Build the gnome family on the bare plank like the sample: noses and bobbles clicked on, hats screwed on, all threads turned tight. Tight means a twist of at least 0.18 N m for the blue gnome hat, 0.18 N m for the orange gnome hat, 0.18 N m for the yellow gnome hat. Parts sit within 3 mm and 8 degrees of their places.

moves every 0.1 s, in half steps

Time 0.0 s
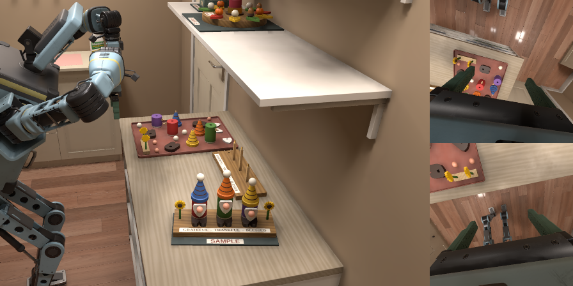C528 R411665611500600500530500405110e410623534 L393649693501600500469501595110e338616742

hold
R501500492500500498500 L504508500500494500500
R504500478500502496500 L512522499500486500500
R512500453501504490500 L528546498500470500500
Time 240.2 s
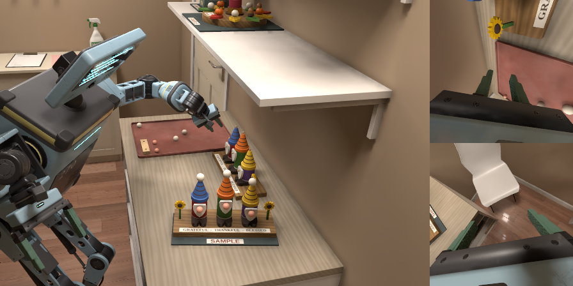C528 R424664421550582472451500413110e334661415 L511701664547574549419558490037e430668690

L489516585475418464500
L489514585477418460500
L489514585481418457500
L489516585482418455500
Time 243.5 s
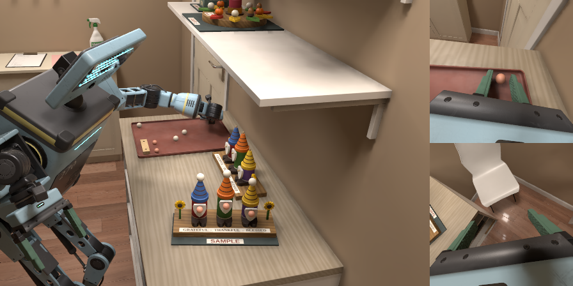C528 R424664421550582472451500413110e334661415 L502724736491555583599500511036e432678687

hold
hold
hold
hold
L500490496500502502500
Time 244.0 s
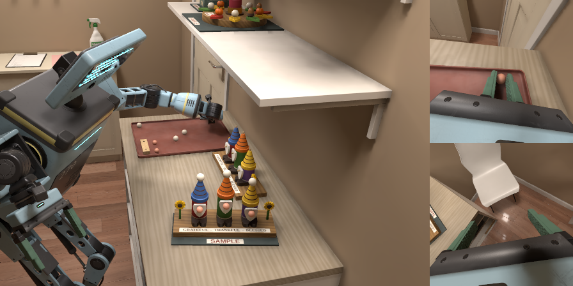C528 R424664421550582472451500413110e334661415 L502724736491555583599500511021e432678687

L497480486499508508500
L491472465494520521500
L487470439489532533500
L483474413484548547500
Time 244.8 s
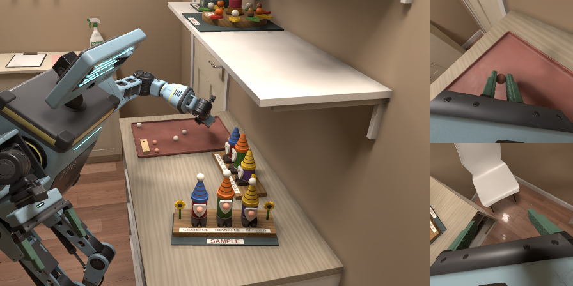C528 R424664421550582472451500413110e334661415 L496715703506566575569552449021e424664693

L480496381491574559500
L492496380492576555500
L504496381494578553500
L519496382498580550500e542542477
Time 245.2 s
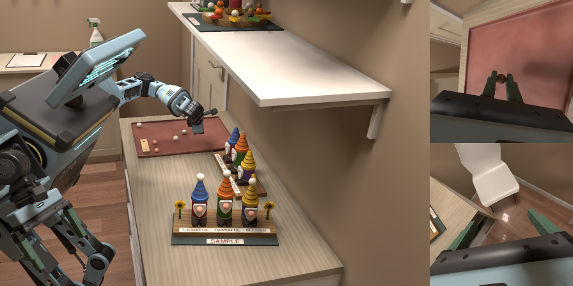C528 R424664421550582472451500413110e334661415 L493714678517574565505565424021e426668692

L531496383502582548500e554548468
L535494385504584546500e559548459
L535496387505584542500e559542455
L535496385509586539500e563514455
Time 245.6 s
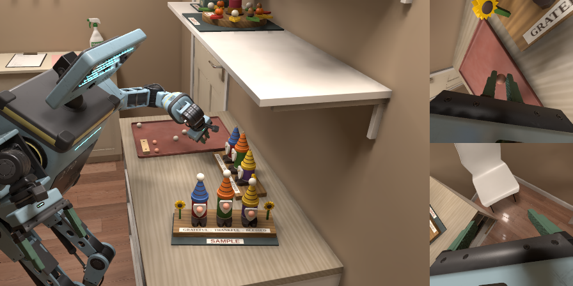C528 R424664421550582472451500413110e335662415 L500713652527580553439557445021e438678683

L535498385511588537500e563498455
L535498387513586533500e561486455
L535498387515586531500
L535496387518588527500e556488447
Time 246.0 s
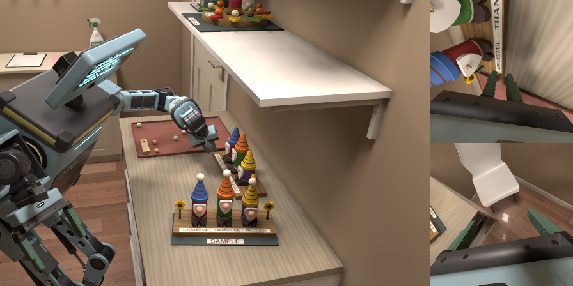C528 R424664421550582472451500413110e334661415 L508713627537583541408539504021e453676672

L533498387520590524500e554484444
L533496385522590522500e549486442
L533496387522588518500
L533496391523586514500
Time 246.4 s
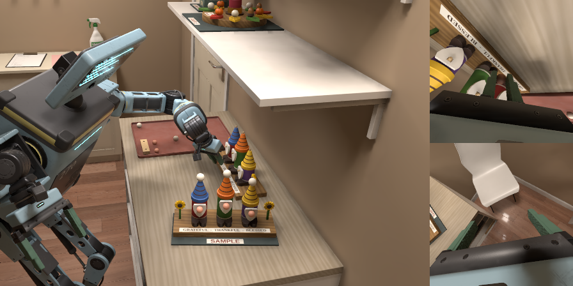C528 R424664421550582472451500413110e334661415 L515712601546585527428518567021e464673658

L532498397525582510500
L530498421521564506500
L528498446514546503500
L524498474508524501500
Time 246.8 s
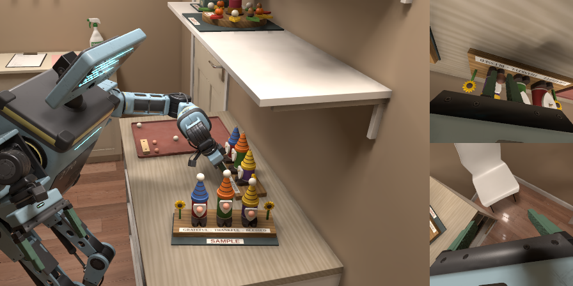C528 R424664421550582472451500413110e334661415 L522711583552584516468502595021e470671647

L520500494504508500500
L514500503500502500500
L508500503
hold
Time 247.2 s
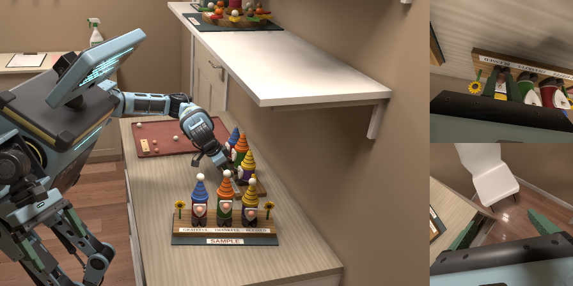C528 R424664421550582472451500413110e334661415 L525711583552584515472500596021e470671646

hold
hold
L500498504500500498500
L503494508
L503496508502500498500
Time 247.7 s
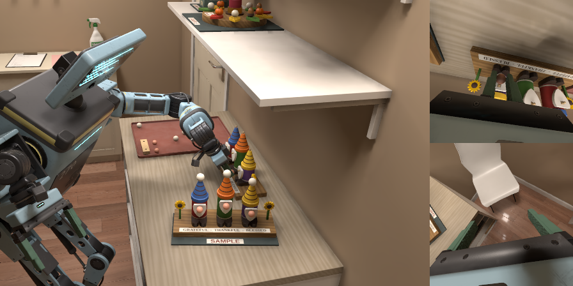C528 R424664421550582472451500413110e334661415 L525711584553584515472500596021e470671647

L504496506
L508498503
L512498503
L512500503
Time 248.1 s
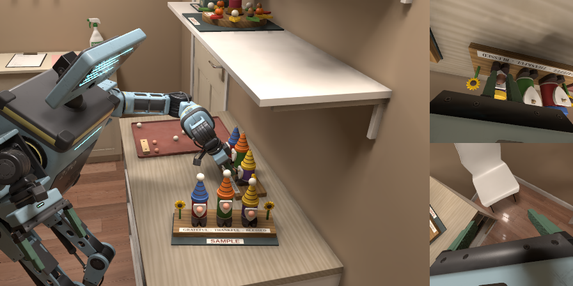C528 R424664421550582472451500413110e334661415 L527710585553583516472500596021e470670647

L514500503
L514500505
L512500505
L510500503
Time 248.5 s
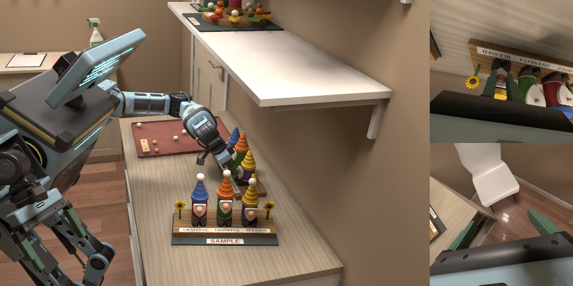C528 R424664421550582472451500413110e334661415 L530710585553583515472500596021e470670647

L506500502
L502500502
L502500502
hold
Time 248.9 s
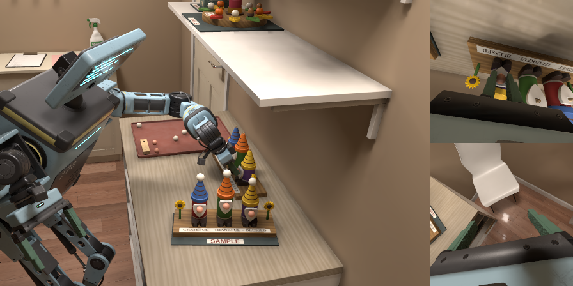C528 R424664421550582472451500413110e334661415 L531710586553583515472500596021e470670647

hold
hold
hold
hold
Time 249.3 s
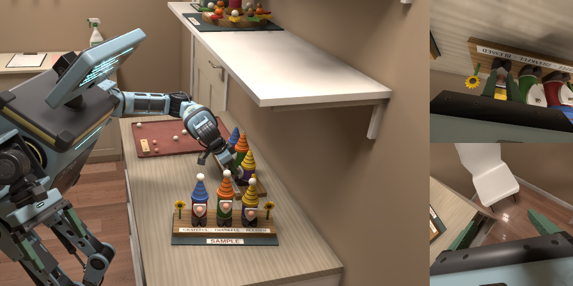C528 R424664421550582472451500413110e334661415 L531710586553583515472500596021e470670647

hold
L502500502500500498510
hold
hold
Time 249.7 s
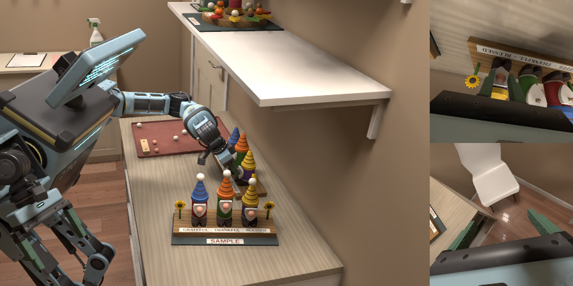C528 R424664421550582472451500413110e334661415 L531710586554583515472500596031e470670647

hold
hold
hold
L500490500498496500500
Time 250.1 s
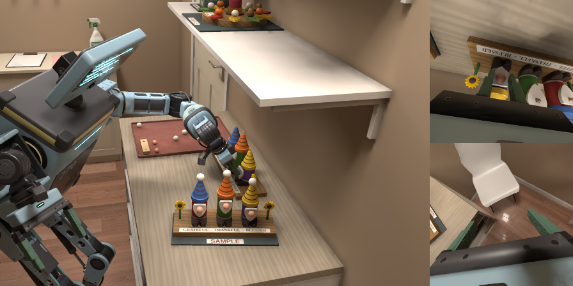C528 R424664421550582472451500413110e334661415 L531710586554583515472500596031e470670647

L502474500494490500500
L504448500484476501500
L506430502474460504500
L508426501464442505500
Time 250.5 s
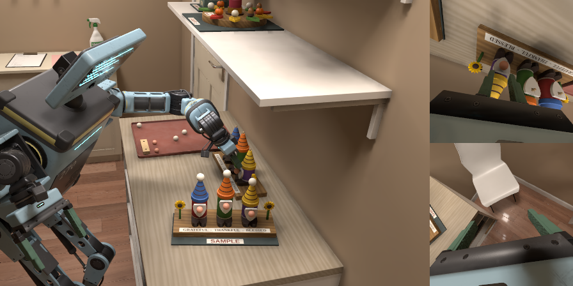C528 R424664421550582472451500413110e334661415 L532700586550585515455511589031e471667646

L510436503458428505540
L510456503456422506540
L510478503458418505540
L510498503460416507540
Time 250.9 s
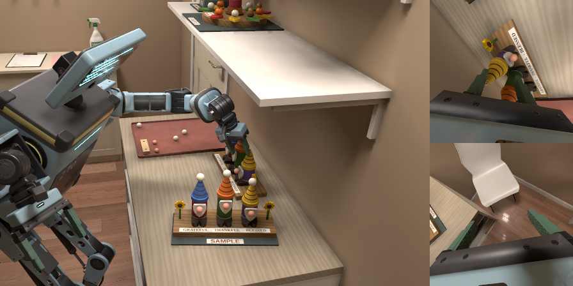C528 R424664421550582472451500413110e334661415 L534690587538592511415530543063e473665641

L510508503464418507540e505494488
L508516501470426506532e505492490
L508520501478438506500
L504524502486458505500
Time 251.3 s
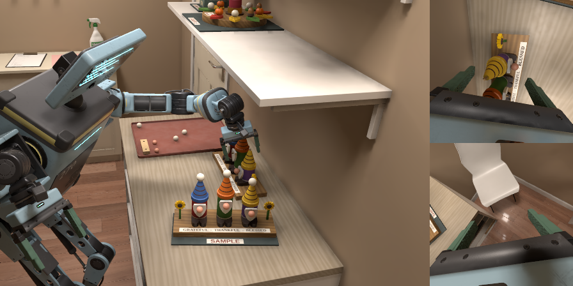C528 R424664421550582472451500413110e334661415 L536693587527596508405528484110e474665638

L502518502492476503500
hold
L500502500
L500500498500500500500
